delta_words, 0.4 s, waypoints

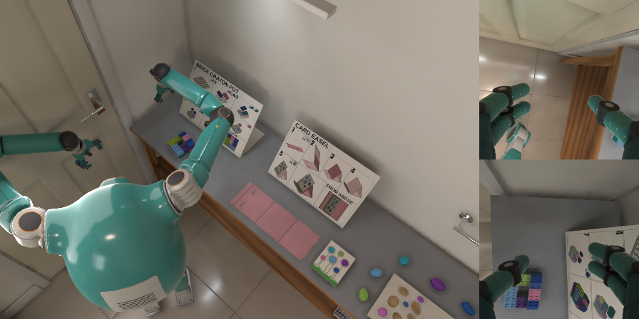R -302 1266 1115, -9 93 36, 63 -23 74, 67, tips 0 -43 145, 12 41 147, -12 42 146. L -596 1339 825, 2 95 32, 55 -28 79, 66, tips 0 43 146, 12 -41 146, -12 -41 146. Base. Camera 2281, 2 85 52, 100 -2 0

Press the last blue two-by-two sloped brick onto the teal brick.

done
